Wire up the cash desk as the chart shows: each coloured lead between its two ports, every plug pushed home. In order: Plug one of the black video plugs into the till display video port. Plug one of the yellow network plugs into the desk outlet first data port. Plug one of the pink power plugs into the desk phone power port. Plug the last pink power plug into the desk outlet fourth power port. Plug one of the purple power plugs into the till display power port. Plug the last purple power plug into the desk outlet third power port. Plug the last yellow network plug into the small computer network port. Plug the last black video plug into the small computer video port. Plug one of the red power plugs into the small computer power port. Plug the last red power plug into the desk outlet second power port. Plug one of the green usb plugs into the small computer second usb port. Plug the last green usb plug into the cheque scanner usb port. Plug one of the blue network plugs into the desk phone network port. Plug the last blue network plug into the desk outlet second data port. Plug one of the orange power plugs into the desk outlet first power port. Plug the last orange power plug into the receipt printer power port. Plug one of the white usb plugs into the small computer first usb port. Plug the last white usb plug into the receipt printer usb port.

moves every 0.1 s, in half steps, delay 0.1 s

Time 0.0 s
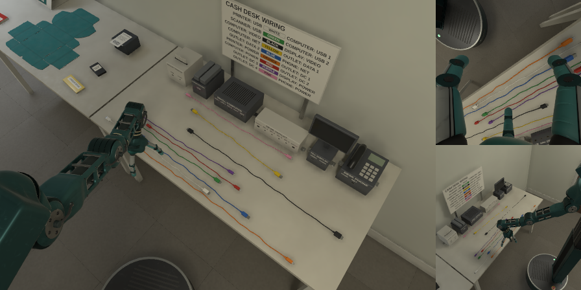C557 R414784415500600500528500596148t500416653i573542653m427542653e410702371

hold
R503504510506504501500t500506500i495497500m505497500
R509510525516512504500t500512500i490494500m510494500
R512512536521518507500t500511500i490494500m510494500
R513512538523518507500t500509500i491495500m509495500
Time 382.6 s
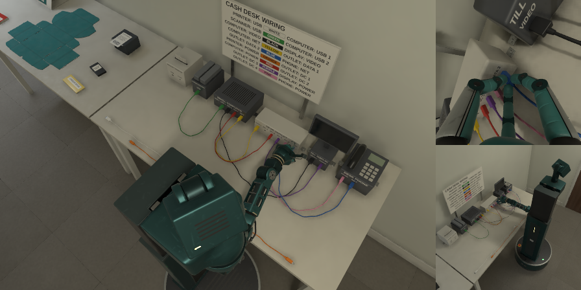C557 R580807433546567558458574448009t500489652i512507653m488507653e516785332

Rm506496498
Ri494496498
Ri493496497m508495497
R507502505t500497500i494496496m507496496
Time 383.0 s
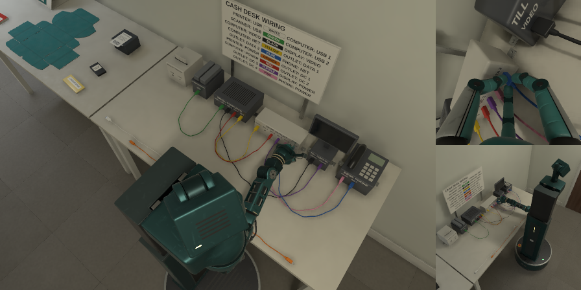C557 R581807434546567558458574448011t500489652i513508654m486508654e516785333

R499498496t500491500i499499496m502499496
R493496489i500500496m501500496
R491498491i501500496m500500496
Rm500500497
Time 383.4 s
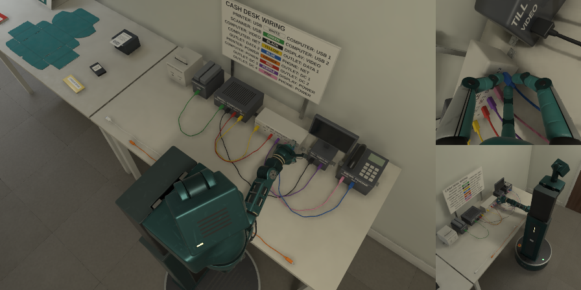C557 R580807433546567558458574448017t500482652i514508652m486508652e516785332

R498496498i503502501m498501500
R500494498i503502502m497502502
R498488498i503502502m497502502
R493484493
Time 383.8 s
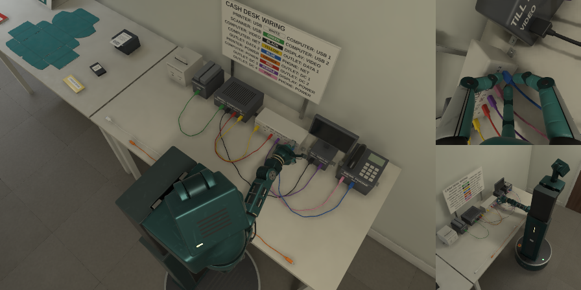C557 R580806432547567558458574448021t500480652i516509651m484509651e515785331

R482480480i501500501m499501501
R474478466
R478478465
R489478472
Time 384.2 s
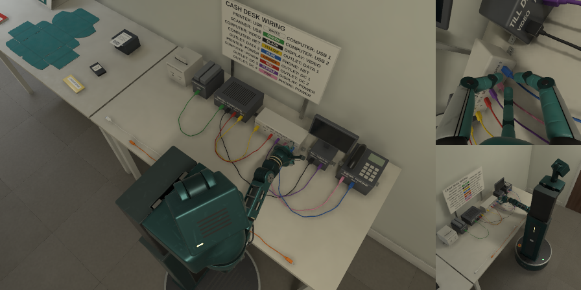C557 R577802429547567558458575448023t500480652i518510652m483510652e513787328

R498486484
R501494494
hold
R500498500
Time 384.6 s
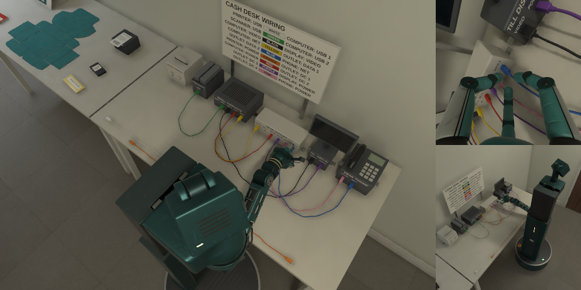C557 R575799425547567558458574448023t500480652i518510652m483510652e512788325

hold
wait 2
B495500500
B487500500
B478500500
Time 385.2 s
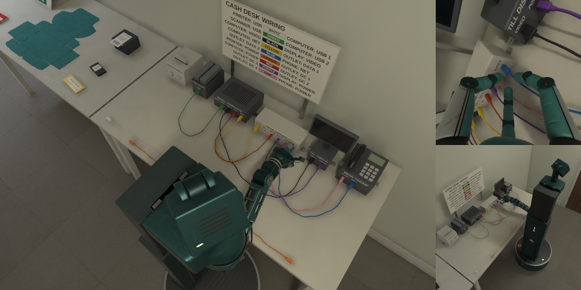C557 R575799425546567558458574448023t500480652i518510652m483510652e511788325

B469500500
B460500500
B452500500
B446500500
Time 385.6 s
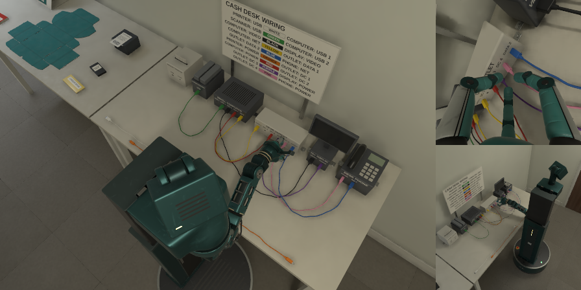C557 R564799434546567558458574448023t500480652i518510652m483510652e502788333

B440500499
B435500499
B432500499
B429500500
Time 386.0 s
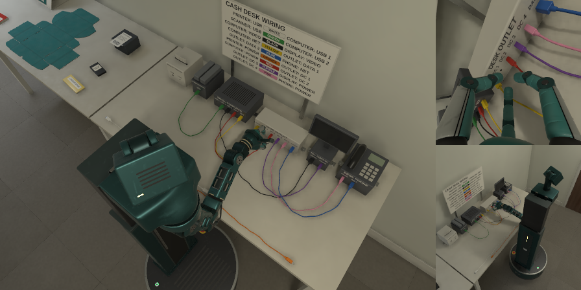C557 R544799450547567558458574448023t500480652i518510652m483510652e483788348

B428500500
B428500499
B430500499
B432500499
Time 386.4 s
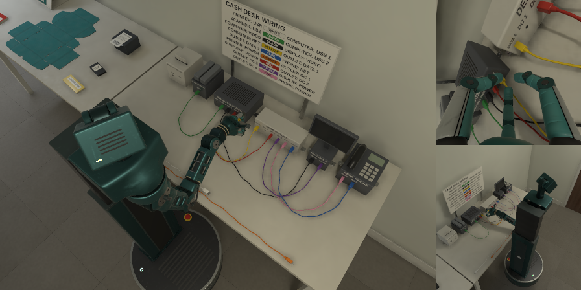C557 R520799470547567558458574448023t500480652i518510652m483510652e459788367

B436500500
B441500500
B447500500
B454500499
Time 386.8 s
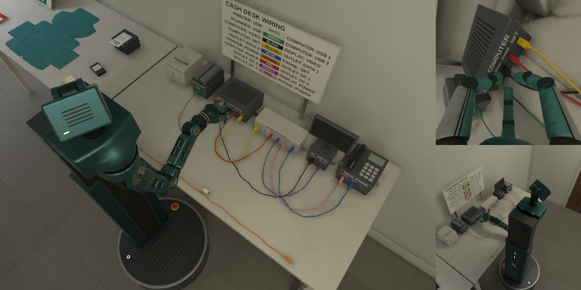C557 R500799486547567558458574448023t500480652i518510652m483510652e438788385

B462500499
B471500500
B480500500
B489500500
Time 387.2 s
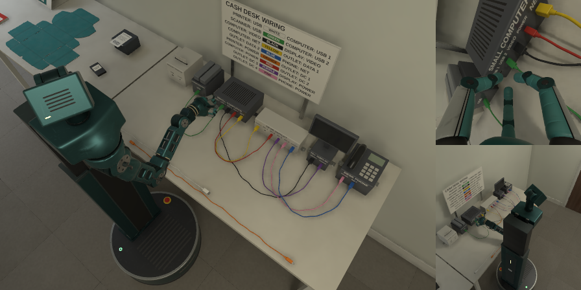C557 R489799495547567558458574448023t500480652i518510652m483510652e426788395

B497500504
B503500515
B506500532
R500500500 B508500549
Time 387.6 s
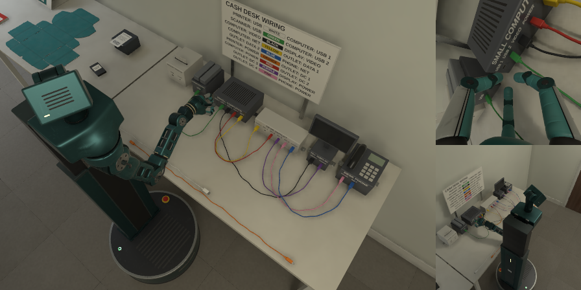C557 R485799499545567559459575447023t500480652i518510652m483510652e424788397

R498500502 B510501561
B511501568
R498500502 B512501571
B511501569
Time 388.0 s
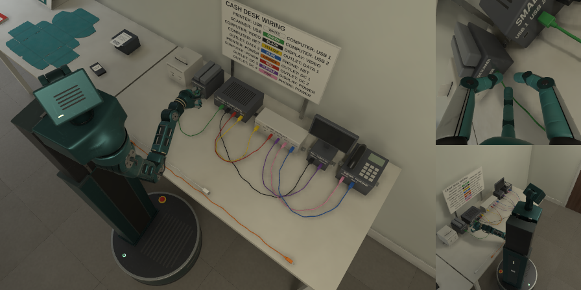C557 R469799509536567565468574442023t500480652i518510652m483510652e424788400

R500500500 B510501562
B508501550
B506500535
R502500498 B503500519
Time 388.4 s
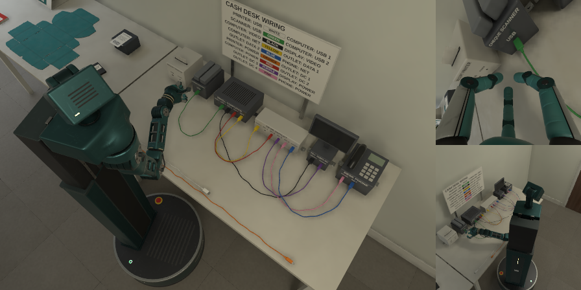C557 R447799519522567571480574436023t500480652i518510652m483510652e424788402

hold
R502498498
hold
R500500500
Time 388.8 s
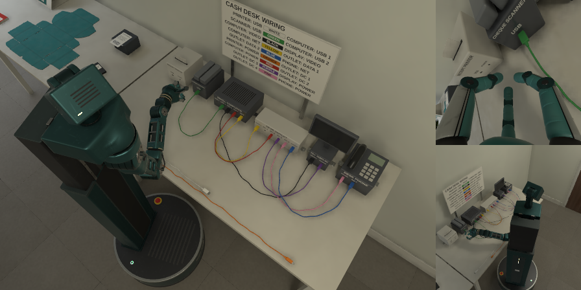C557 R445799519521567572481575436023t500480652i518510652m483510652e425788403

hold
hold
R502498496
R513494475500502500500
R526492451500506500500
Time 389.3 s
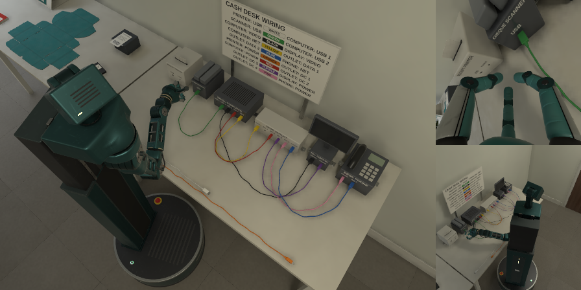C557 R445799519521567572481575436023t500480652i518510652m483510652e425789403

R540494426500514500500
R550496412500524500500
R550498406500528500500
R550500406500530500500
